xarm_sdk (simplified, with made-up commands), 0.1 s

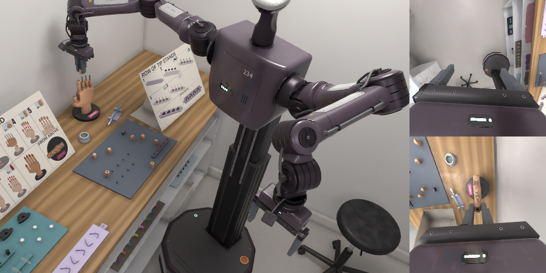R 284 -707 1096, 0 0 -100, 28 -96 0, 16. L 472 410 1325, 0 0 -100, 0 -100 0, 110. Base. Camera 1032 569 2064, -60 -44 -66, -69 71 15
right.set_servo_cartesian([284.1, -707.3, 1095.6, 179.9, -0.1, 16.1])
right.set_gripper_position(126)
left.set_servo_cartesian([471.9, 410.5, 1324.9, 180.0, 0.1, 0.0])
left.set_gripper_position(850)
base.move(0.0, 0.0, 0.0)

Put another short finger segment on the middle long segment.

right.set_servo_cartesian([282.7, -708.0, 1088.4, 179.9, -0.1, 16.1])
right.set_gripper_position(2)
left.set_servo_cartesian([472.6, 410.5, 1324.7, 179.9, 0.0, 0.0])
